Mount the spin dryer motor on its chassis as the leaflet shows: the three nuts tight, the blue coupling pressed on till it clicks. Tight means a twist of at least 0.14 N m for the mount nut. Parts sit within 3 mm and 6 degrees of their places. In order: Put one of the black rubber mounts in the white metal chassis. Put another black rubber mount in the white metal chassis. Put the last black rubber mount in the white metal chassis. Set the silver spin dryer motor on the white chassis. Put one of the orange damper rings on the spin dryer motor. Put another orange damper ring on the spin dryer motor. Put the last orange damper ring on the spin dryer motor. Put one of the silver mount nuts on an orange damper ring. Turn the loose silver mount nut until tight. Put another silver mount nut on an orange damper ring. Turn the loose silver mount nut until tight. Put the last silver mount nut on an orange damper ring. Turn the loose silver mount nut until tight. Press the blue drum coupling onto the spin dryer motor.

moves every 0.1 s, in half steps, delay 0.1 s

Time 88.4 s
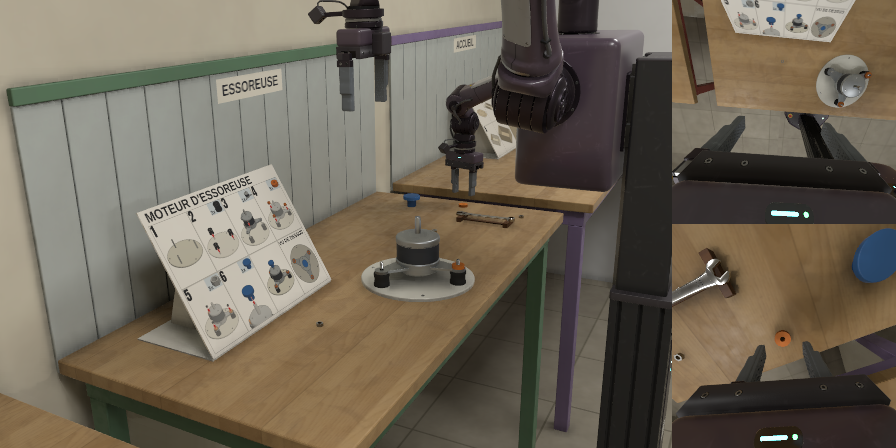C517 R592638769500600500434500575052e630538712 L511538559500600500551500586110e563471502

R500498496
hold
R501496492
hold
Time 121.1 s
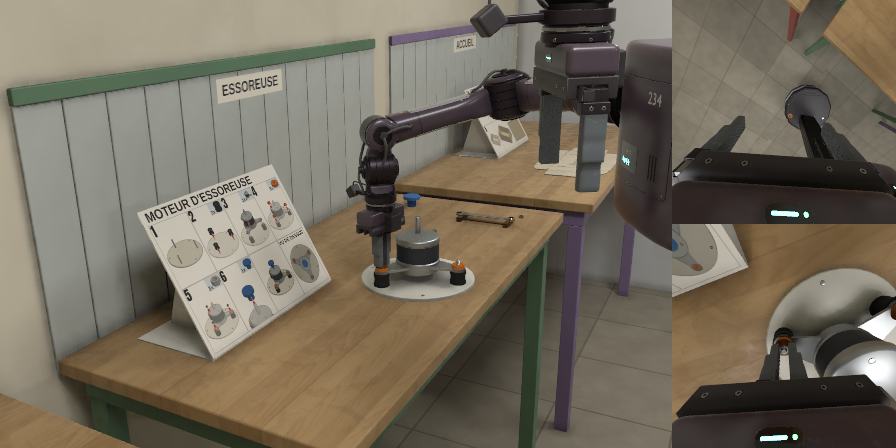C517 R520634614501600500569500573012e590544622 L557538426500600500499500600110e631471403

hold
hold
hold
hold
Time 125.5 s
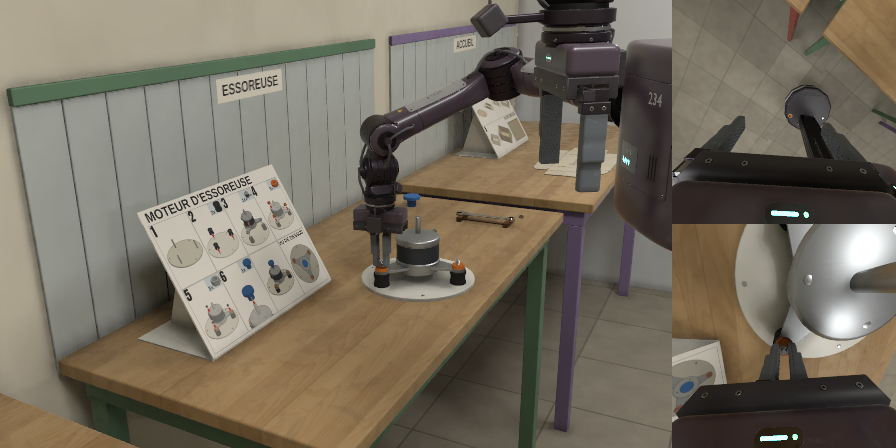C517 R520634614500600500589500454012e586532621 L557538426500600500499500600110e631471403

R500498498500604500500
R500498498500608500500
R500498498500608502500e498506502
R500498498500608502500
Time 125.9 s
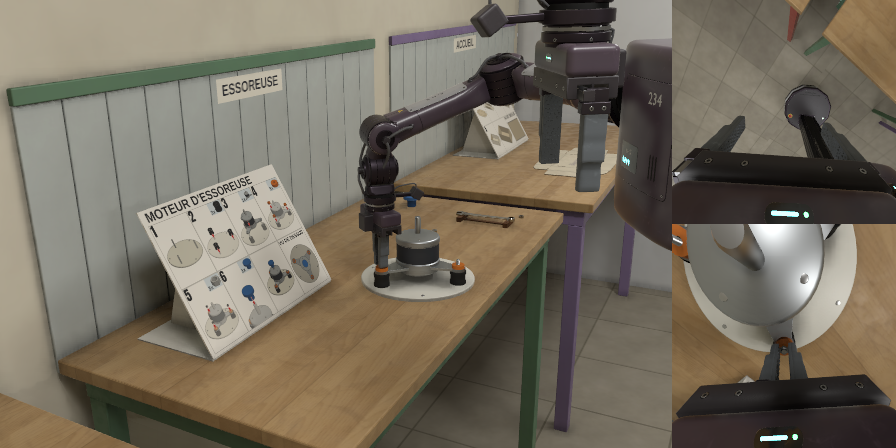C517 R520634614500600500529500404012e587535621 L557538426500600500499500600110e631471403

R500498498500610500500
R500498496500610500500
R500498496500608500500
R500498496500608500500
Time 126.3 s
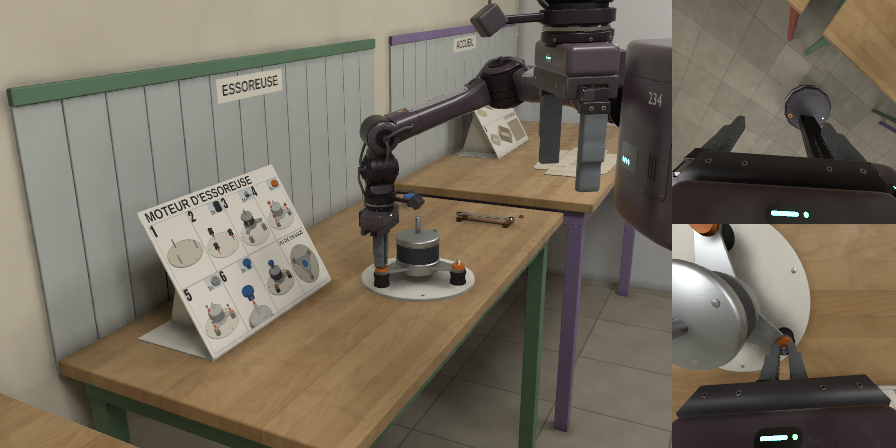C517 R520634614500600500448500414012e588537622 L557538426500600500499500600110e631471403

R500498496500608500500e498504498
R500498496500608500500
R500498496500608500500
R500498496500608500500
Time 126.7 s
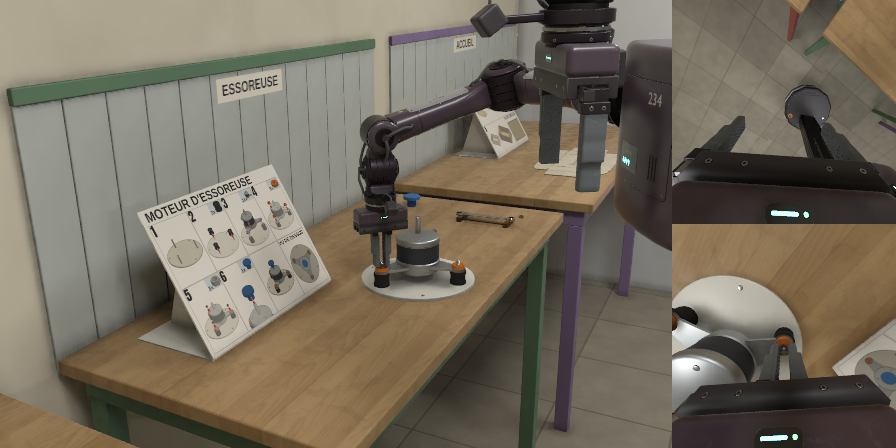C517 R520634614500600500402500480012e588539622 L557538426500600500499500600110e631471403

R500498496500608500500
R498498496500608500500
R498498496500610500500e494504495
R498498496500608502500
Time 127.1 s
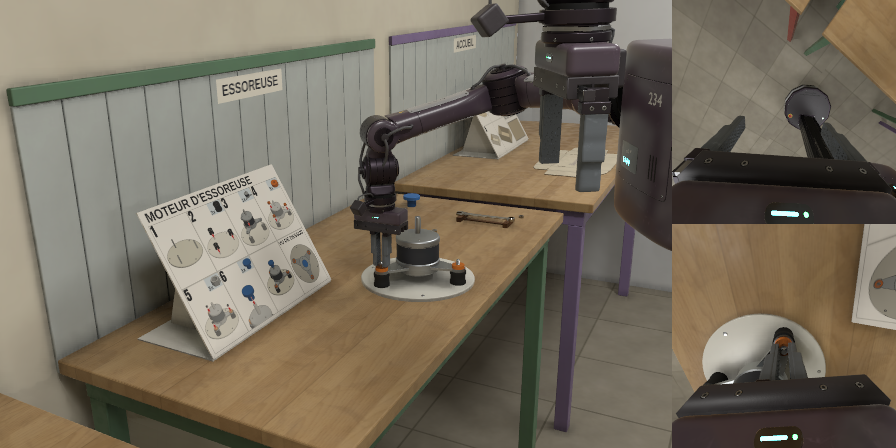C517 R520634614500600500420500559012e589541622 L557538426500600500499500600110e631471403

R498498496500608502500
R498498496500610500500
R498498496500608500500
R498498496500608502500
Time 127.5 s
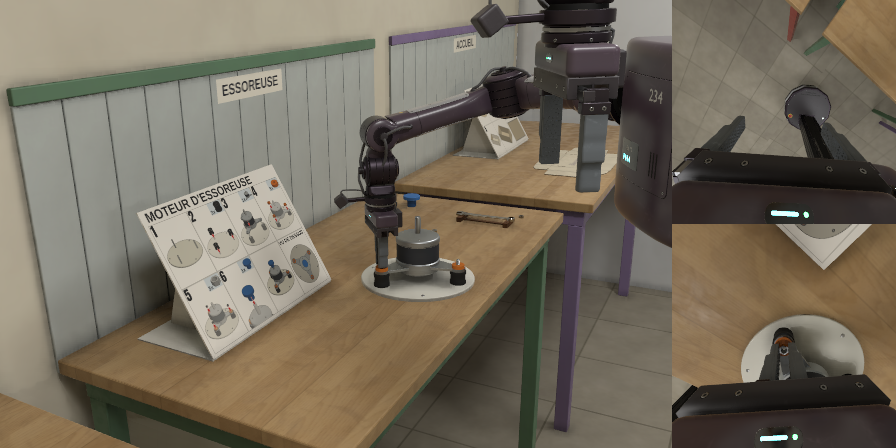C517 R520634614501600500490500600012e589542622 L557538426500600500499500600110e631470402

R498498498500606502500e498504500
R498498498500596502500
R498498498500574502500
R498498498500536502500
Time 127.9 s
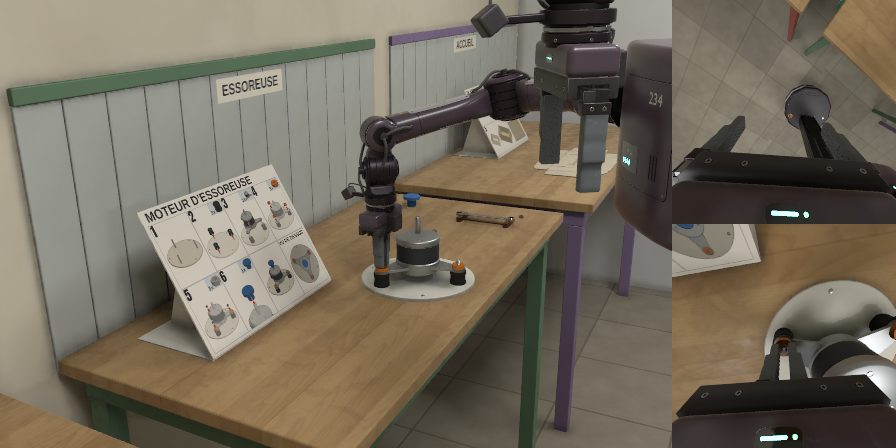C517 R520634614501600500561500579012e589544622 L557538426500600500499500600110e631471403

R498498498500510502500
hold
hold
R498498498500498502514
R498498498500498502509
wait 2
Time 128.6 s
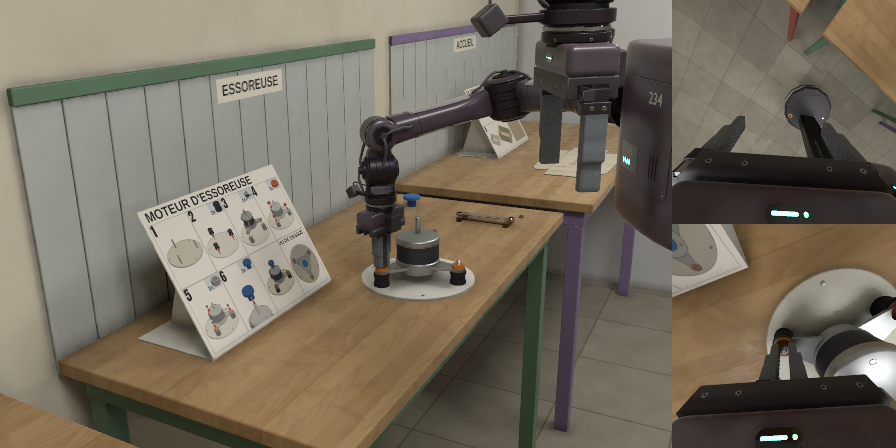C517 R520634614501600500569500573012e589544622 L557538426500600500499500600110e631471403

hold
hold
R504498498500486500500
R504496498500454500500
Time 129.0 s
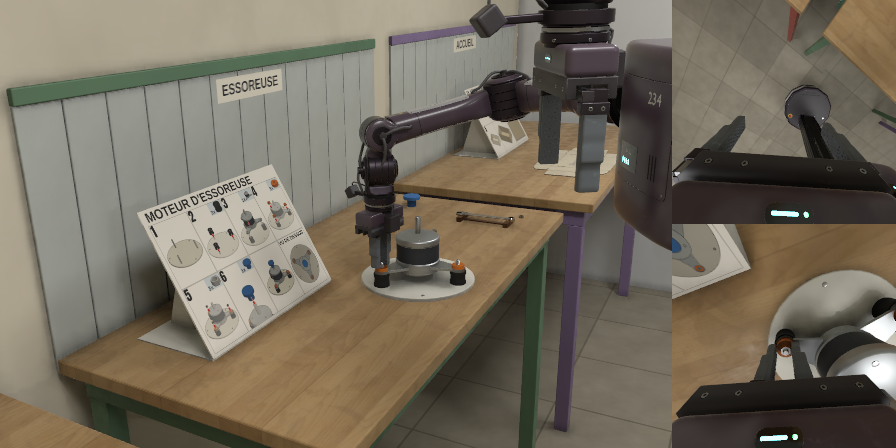C517 R519634614500600500568500573021e589544622 L557538426500600500499500600110e631471403

R502496498500422500500
R502498498500402500500
R502498498502394500500e492492497
R502498500502392502500
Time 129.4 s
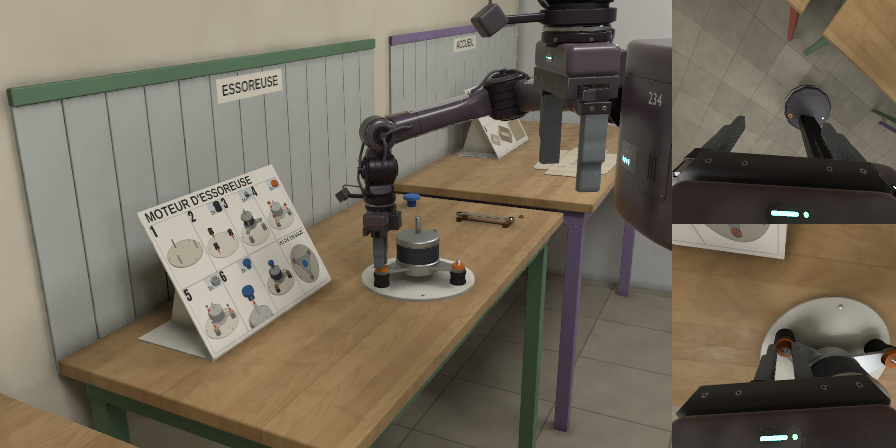C517 R520634614500600499522501598021e589544622 L557538426500600500499500600110e631471403

R502498500500392500500
R504498498500392500500
R500498496500392500500e492488497
R502498498500392500500 Le496500502
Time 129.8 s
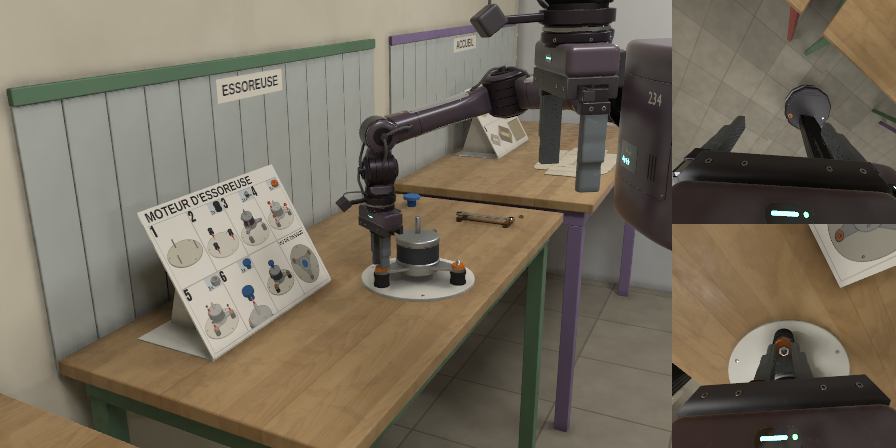C517 R520634614500600500443500582021e589542622 L557538426500600500499500600110e631471403

R502496498500390500500
R502498498500390502500
R502500498500392500500
R502496498502392500500
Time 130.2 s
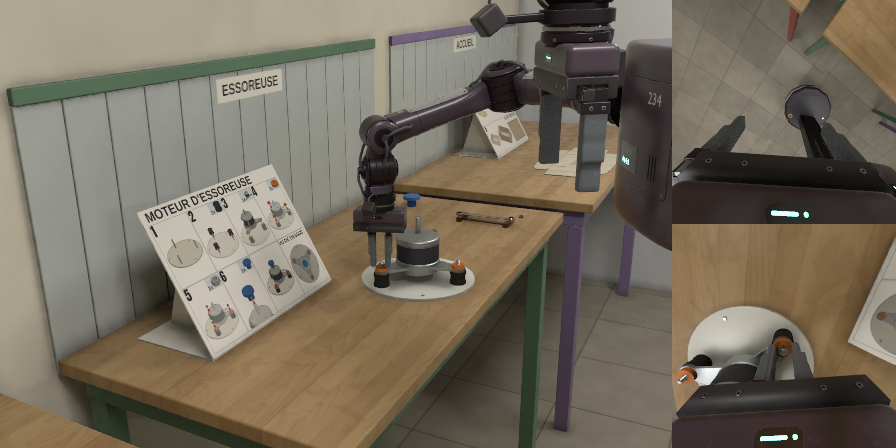C517 R520634614500600499401500513021e588539622 L557538426500600500499500600110e631471403

R502496498502392502500
R502498498500392500500
R502498498500392500500
R502498498500390500500
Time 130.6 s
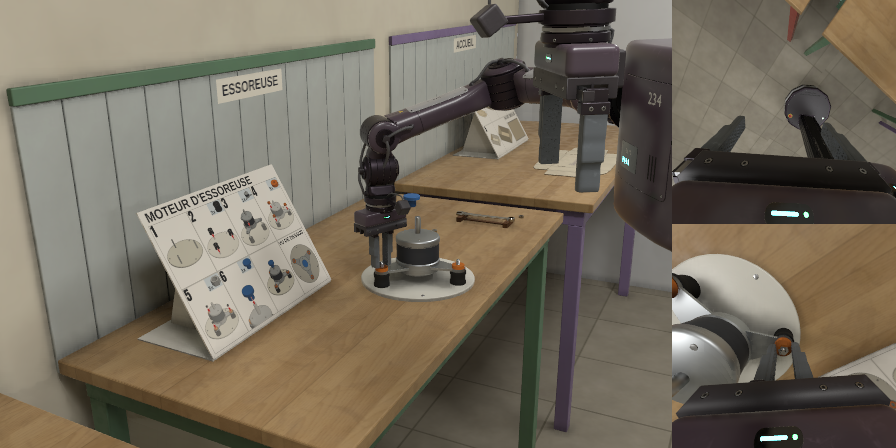C517 R520634614500600500424500435021e588538622 L557538426500600500499500600110e631471403

R502498500500392500500
R502498498500392502500e494486497
R502498498500392502500
R502498498500392500500
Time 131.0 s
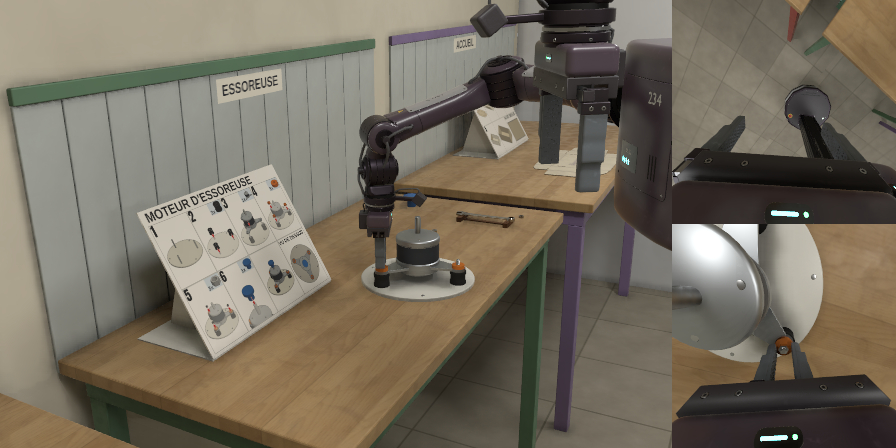C517 R520634614500600500497500400021e587536621 L557538426500600500499500600110e631471403

R502498498500390500500
R500498498500392500500
R502498498500396500500
R502498498500404500500
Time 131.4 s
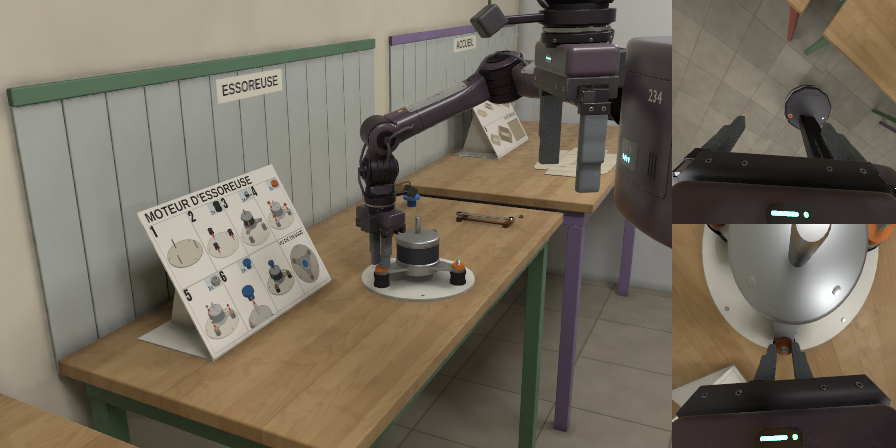C517 R520634614500600500572500430021e587534621 L557538426500600500499500600110e631470402

R502496498500426500500e492486497
R502496498500462502500
hold
hold
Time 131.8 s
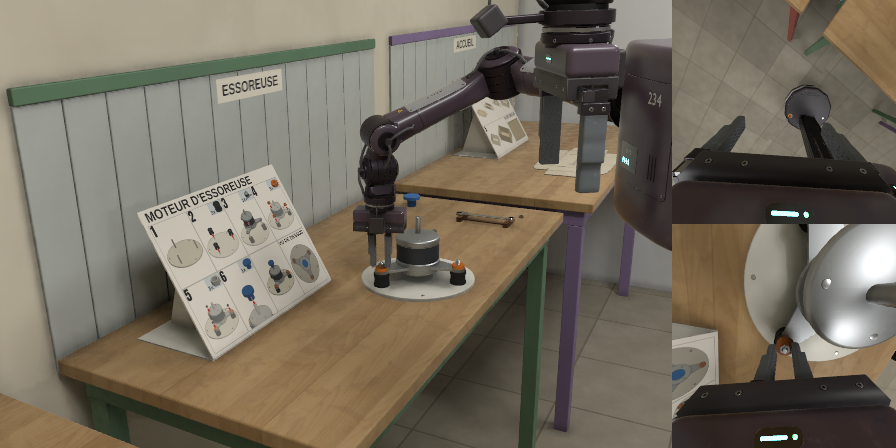C517 R519634614500600500597500477021e586532621 L557538426500600500499500600110e631471403

R502498500500502500479
hold
R502498498
hold
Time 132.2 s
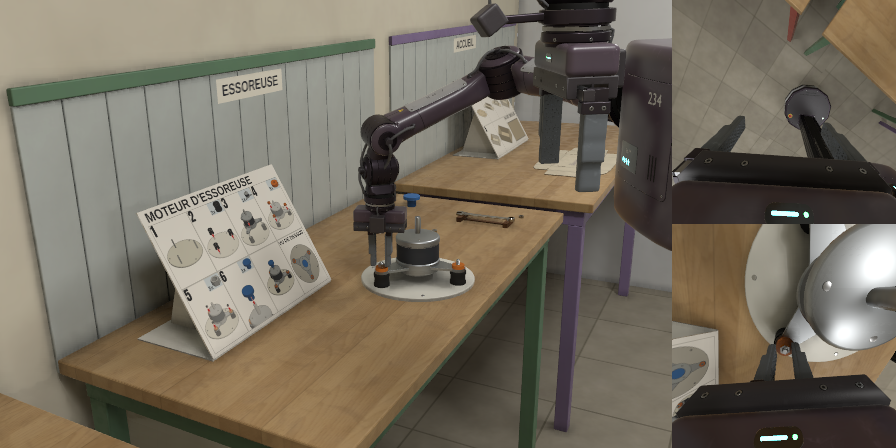C517 R520634614500600499597500477021e586532621 L557538426500600500499500600110e631471403

hold
hold
R500498498502508500500
R500498498502528500500
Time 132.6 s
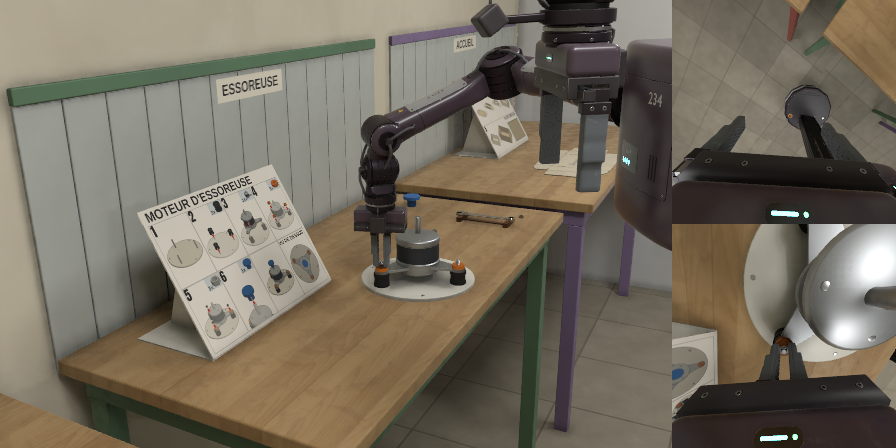C517 R520634614500600499597500477012e586532621 L557538426500600500499500600110e631471403

R500498498500554500500
R500498498500582500500
R500498498500600500500
R500498498500604502500
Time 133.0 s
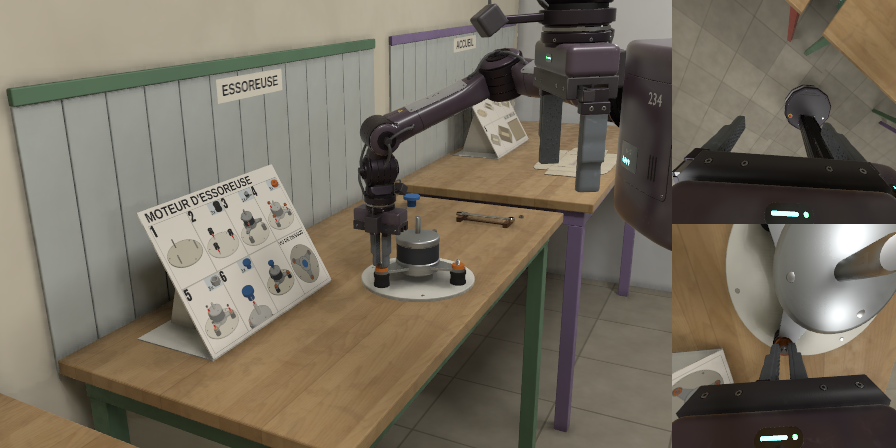C517 R520634614500600500581500441012e586533621 L557538426500600500499500600110e631471403

R500498498500606502500
R500498498500606502500
R500498498500606500500e494504497
R500498498500606500500
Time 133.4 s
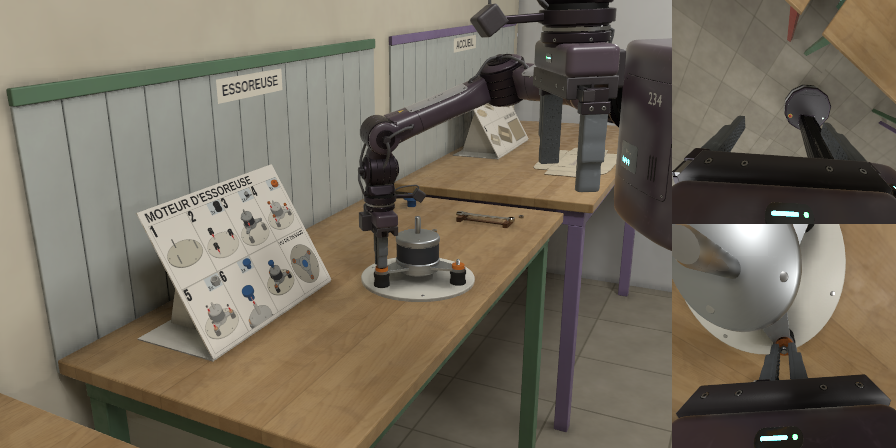C517 R520634614500600500513500401012e587536621 L557538426500600500499500600110e631471403

R500498496500606500500
R500498496500604500500
R500498496500604502500
R500498496500606502500
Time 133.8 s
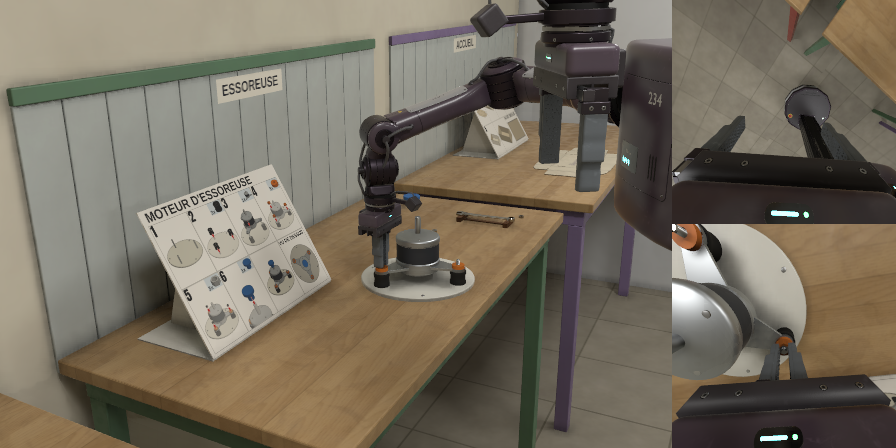C517 R520634614500600500437500422012e588538622 L557538426500600500499500600110e631471403

R500498496500606500500
R500498496500606500500e494506497
R500498496500606500500
R500498496500606500500
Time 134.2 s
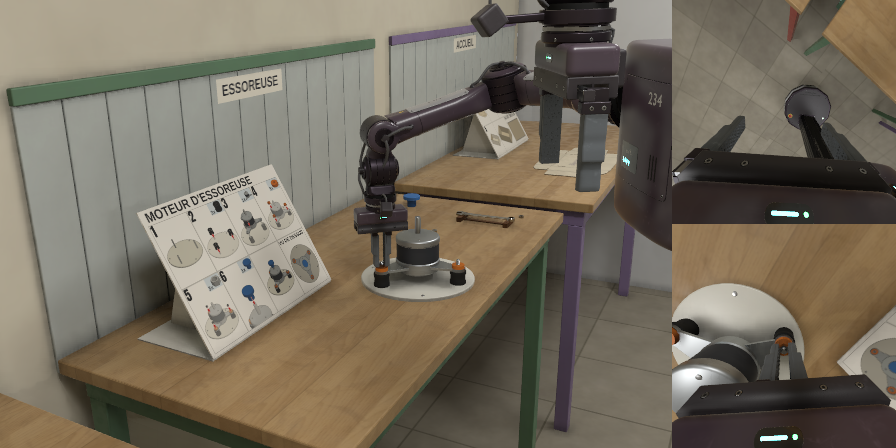C517 R520634614500600500400500492012e588539622 L557538426500600500499500600110e631471403

R498498496500606502500
R498498496500606502500
R498498496500606502500e498504498
R498498496500604502500
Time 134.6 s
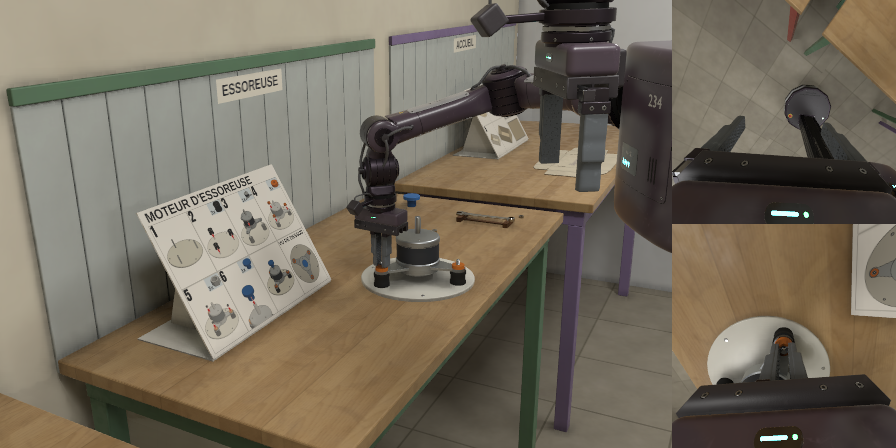C517 R520634614500600500426500567012e589542622 L557538426500600500499500600110e631471404

R498498496500604502500
R498498496500606502500
R498498496500598502500
R498498496500578502500
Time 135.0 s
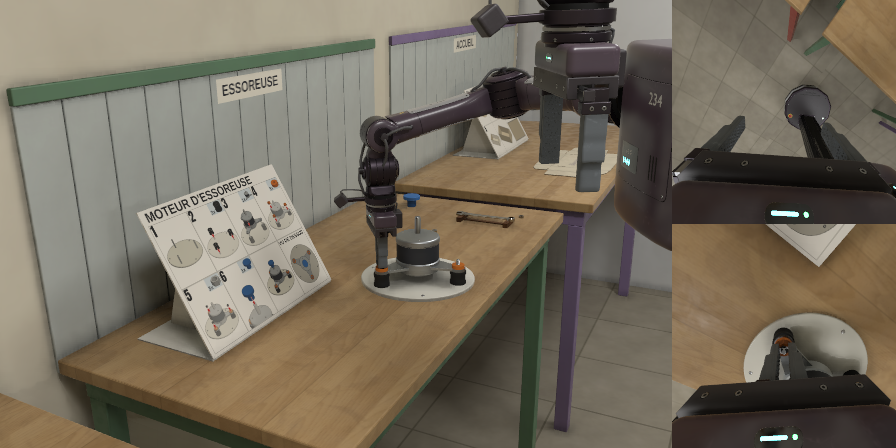C517 R520634614500600500497500600012e589543622 L557538426500600500499500600110e631471403

R498498498500554502500
R498498498498528502500
hold
hold
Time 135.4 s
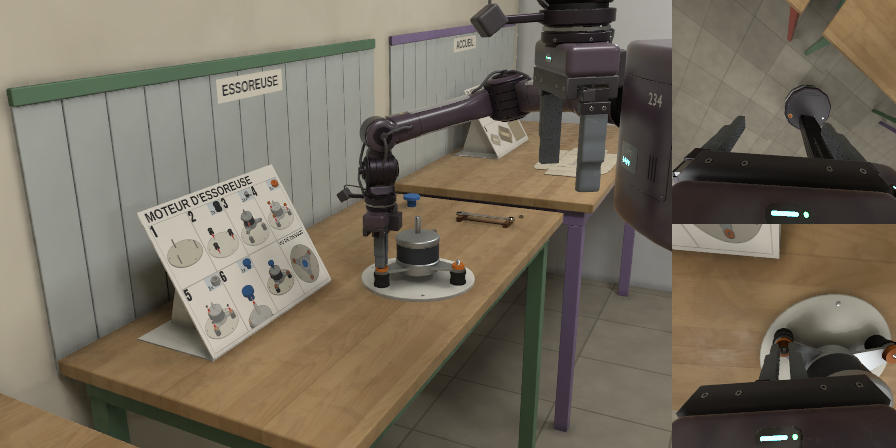C517 R520634614500600500537500593012e590544622 L557538426500600500499500600110e631471403

R498498496500528500500e492496495
R498498496500552500500
R500498496500538502500
R502498496500514502500
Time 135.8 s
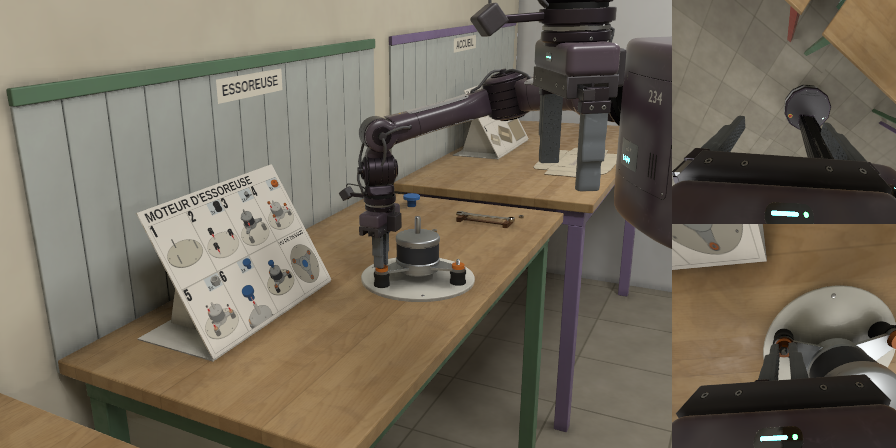C517 R520634614501600500554500584013e589544622 L557538426500600500499500600110e631470403

hold
hold
R502498496500500500514
R503498494500500500513
hold
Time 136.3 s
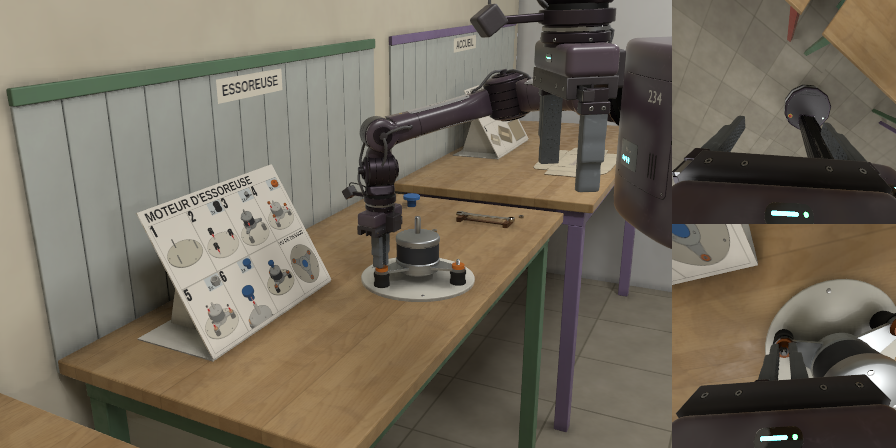C517 R520634614500600500559500581013e590544622 L557538426500600500499500600110e631471402

hold
hold
hold
R502496500
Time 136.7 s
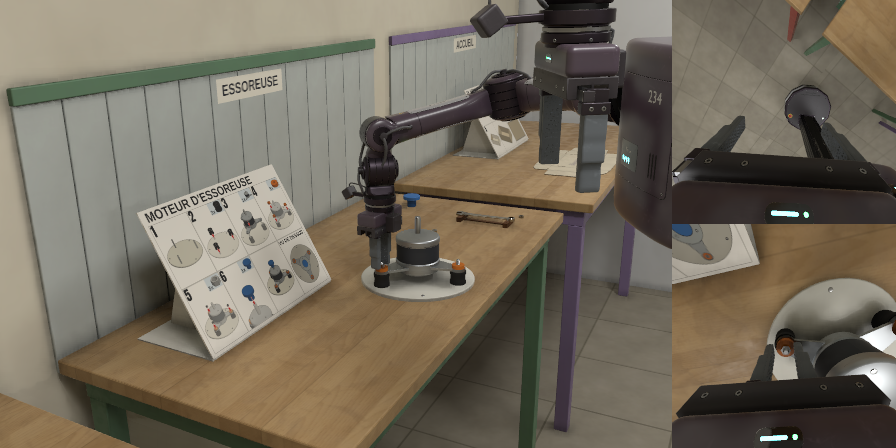C517 R519634613500600500559500581027e590544622 L557538425500600500499500600110e631471402

R502488500
R501476506500496500500
R498466516500486500500
R492460535500470500508
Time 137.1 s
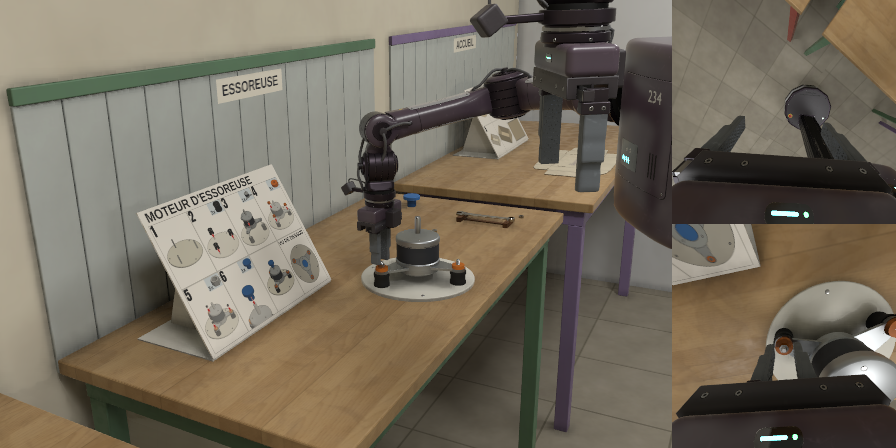C517 R519631615500600500557500582026e590543622 L557538426500600500499500600110e631471402

R486460559500452500500e486480495
R487468581500432500500e481464492
R492476596500418500500e471456489
R509486602500410500500e481464488
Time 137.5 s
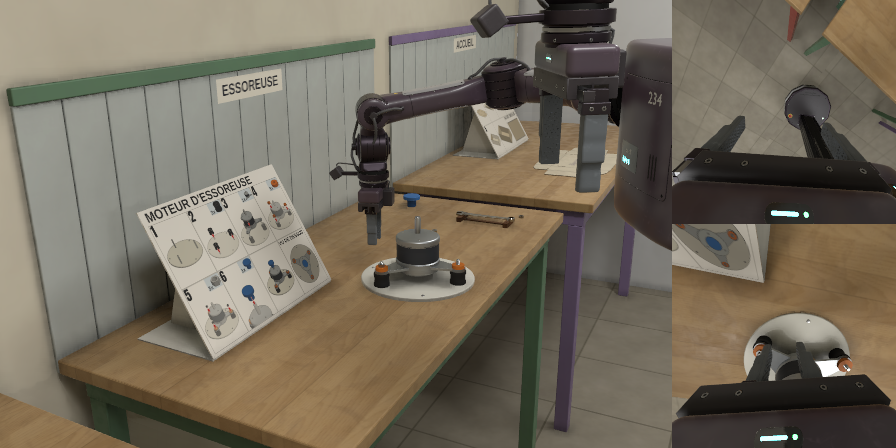C517 R517624630500600499518501598034e588538622 L557538426500600500499500600110e631471403

R534500598502408500500e500484500
R553510588502412502500e521496512
R561516573502422502500
R555516554502440500500
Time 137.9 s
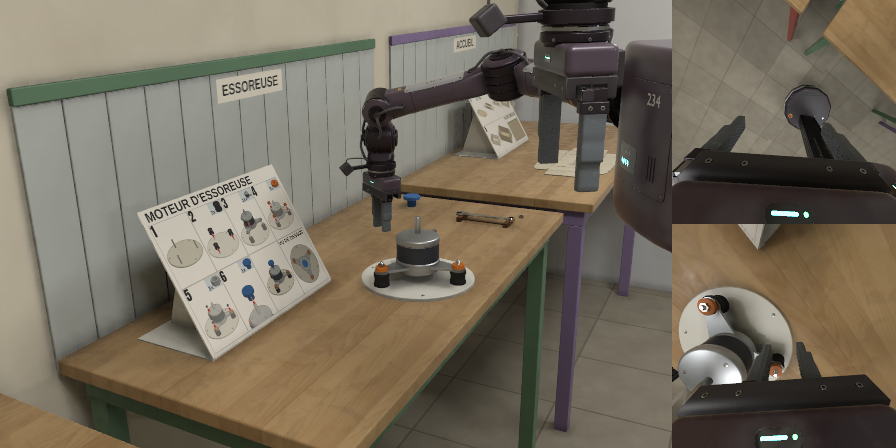C517 R524625651500600499453501588034e589533622 L557538426500600500499500600110e632471403

R539510534502460500500
R518504516500478500500
R508502503500492500500
hold
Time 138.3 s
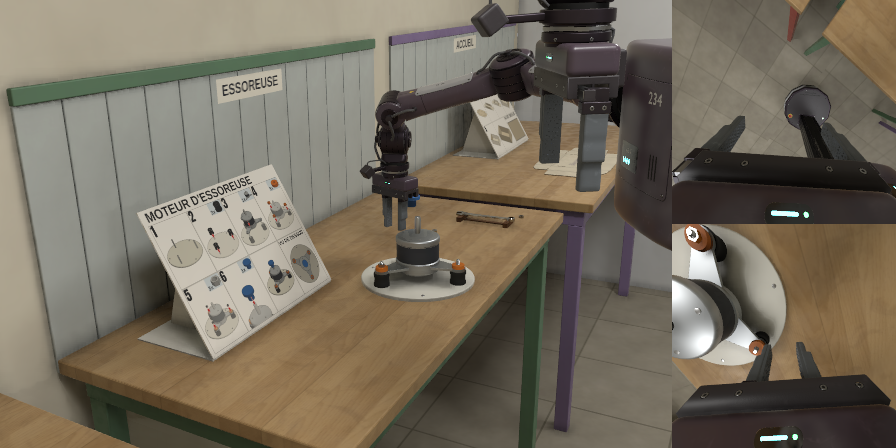C517 R531627658500600499431500573034e593533624 L557538426500600500499500600110e631471403

R504496498
R504496498
hold
hold
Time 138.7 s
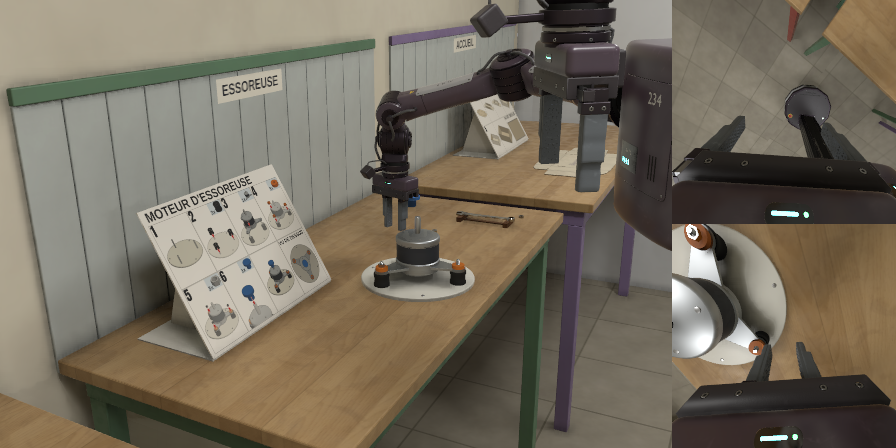C517 R531627658500600500431500573034e594533625 L557538426500600500499500600110e631471403

hold
R502498496
hold
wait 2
B500498497
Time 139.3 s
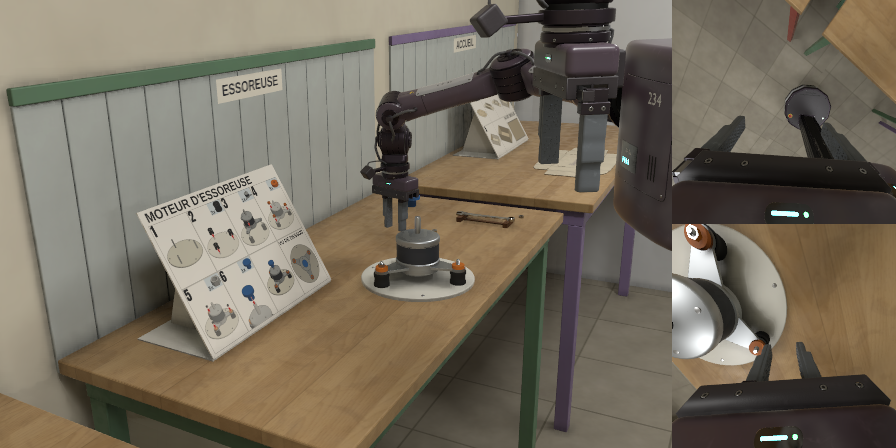C517 R531627658500600500431500573034e594534625 L557538426500600500499500600110e631471403

B501493487
B503485473
B505477459
B505470447
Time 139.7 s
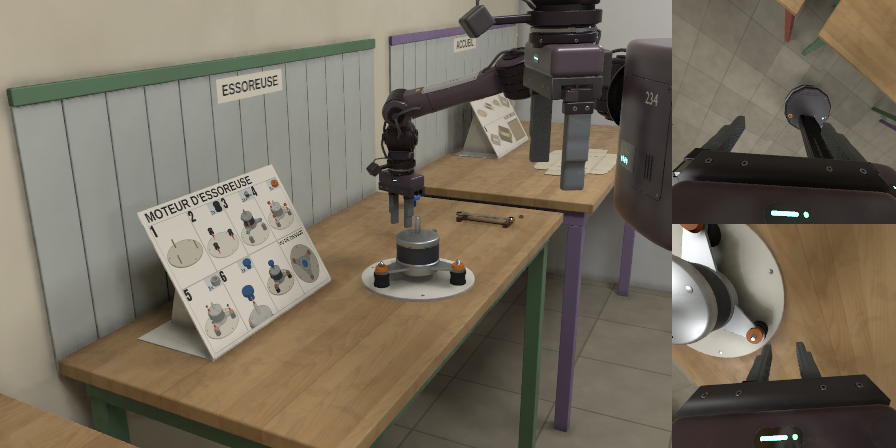C517 R537626664500600500434500575034e598534630 L554538431500600500503500600110e627471407

B506465438
B506462432
R504496498500500500500 B506460429
B506460428
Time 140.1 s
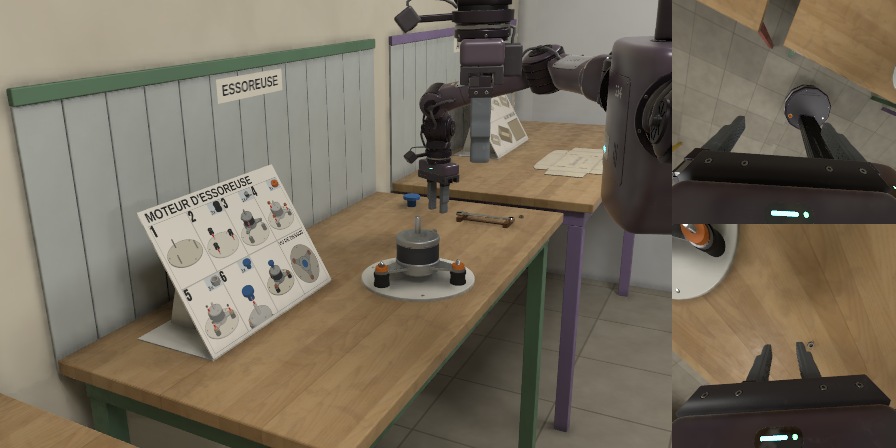C517 R567628697500600500449500586034e621534650 L540538465500600500522500598110e608471426

B505462431
B505464436
B505469444
B504475454
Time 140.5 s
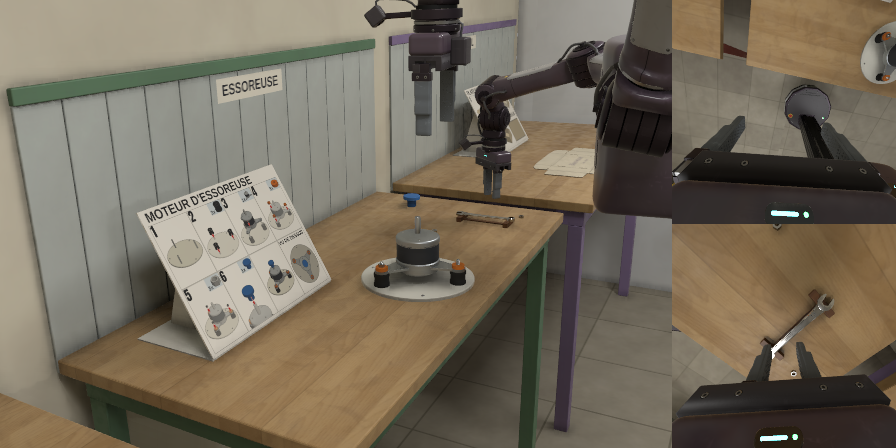C517 R609628725500600500469500595034e651533669 L534538505500600500542500591110e591471452

B503482467
B502490481
hold
hold
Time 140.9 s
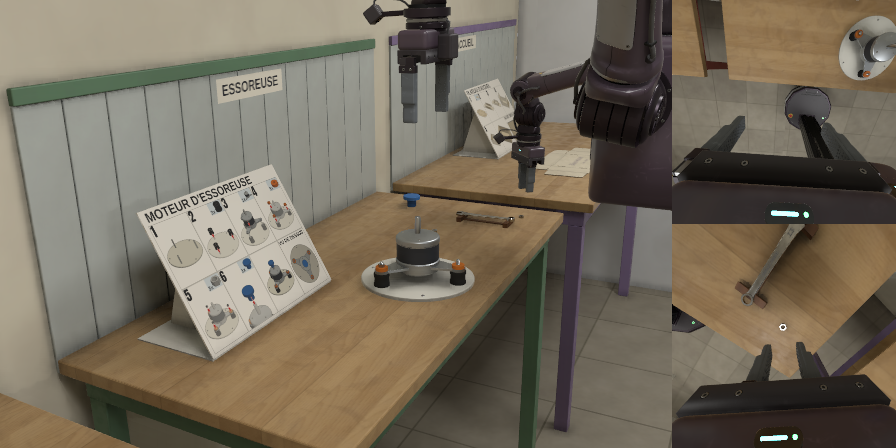C517 R632628736500600499479500598034e668533675 L534538525500600499551501586110e585471466

hold
hold
hold
hold
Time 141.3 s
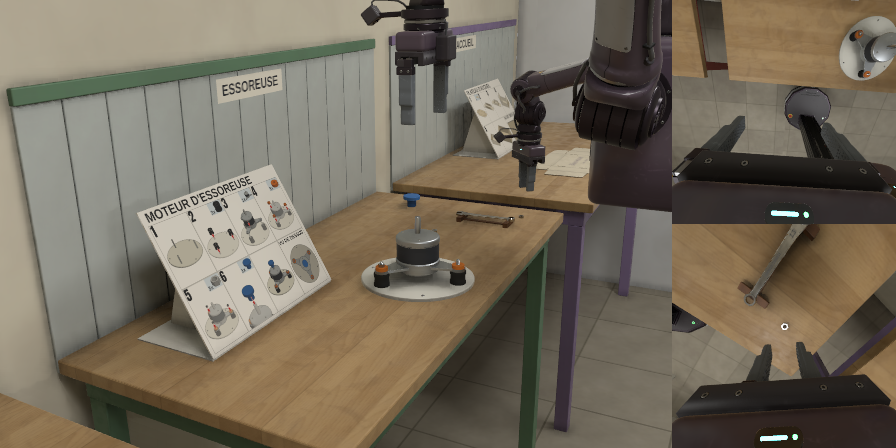C517 R631627735500600500479500598034e667533675 L533538523500600500551500586110e585471466

hold
hold
hold
hold
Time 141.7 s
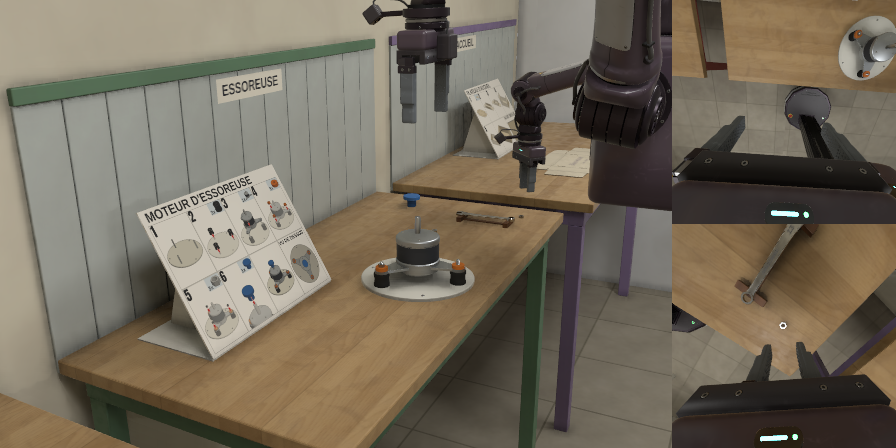C517 R632627736500600500479500598034e668533675 L533538524500600500551500586110e585471466

R498512496
R496526496
R495536493500498500500
R493540493
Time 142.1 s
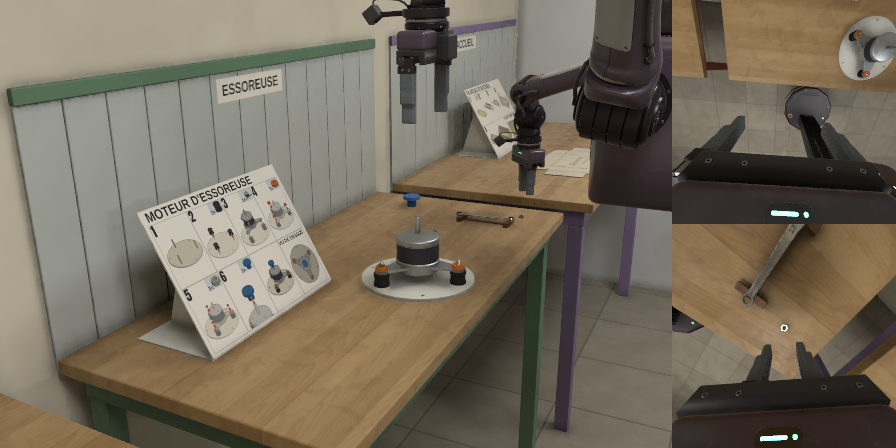C517 R631630735500600500479500598034e666535675 L533538524500600500551500586110e585471466

R495532493
R497520494
R500508496
hold
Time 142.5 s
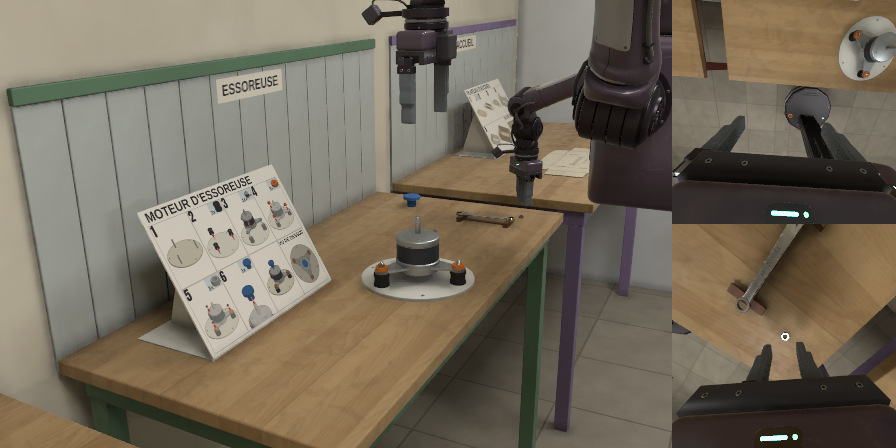C517 R630638734500600500478500598034e664538675 L533538524500600500551500586110e585471466

hold
hold
hold
hold
R500496498
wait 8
R498504498502492500500
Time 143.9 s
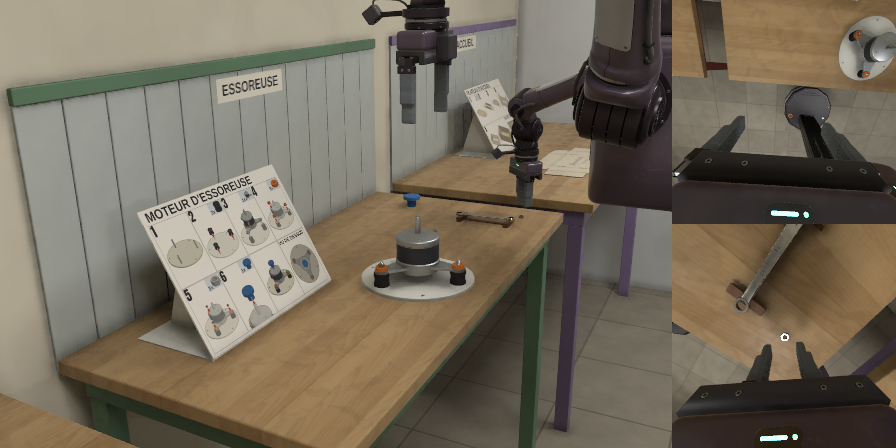C517 R630638735500600500478500598034e664538675 L533538524500600500551500586110e585471466

R496510498502482500500
R496520496500478500500
R498528498500478500500
R498530498500482500500
